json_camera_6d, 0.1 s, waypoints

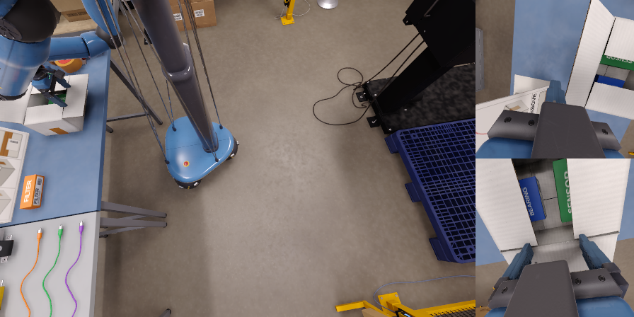R -780 -287 890, -4 34 94, -14 -93 33, 94. L -1045 -222 808, -11 11 99, 98 -13 13, 0. Base. Camera 1692, -4 -33 -94
{"right": {"position": [-0.780, -0.287, 0.890], "rotation": [-0.990, 0.116, -0.081, -0.137, -0.933, 0.332], "gripper": 0.094}, "left": {"position": [-1.045, -0.222, 0.808], "rotation": [-0.146, -0.985, 0.090, 0.983, -0.134, 0.125], "gripper": 0.000}, "base": [0.000, 0.000, 0.000]}

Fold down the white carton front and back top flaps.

{"right": {"position": [-0.780, -0.283, 0.900], "rotation": [-0.990, 0.116, -0.080, -0.137, -0.933, 0.333], "gripper": 0.094}, "left": {"position": [-1.037, -0.214, 0.832], "rotation": [-0.149, -0.985, 0.086, 0.982, -0.137, 0.131], "gripper": 0.000}, "base": [0.000, 0.000, -0.001]}
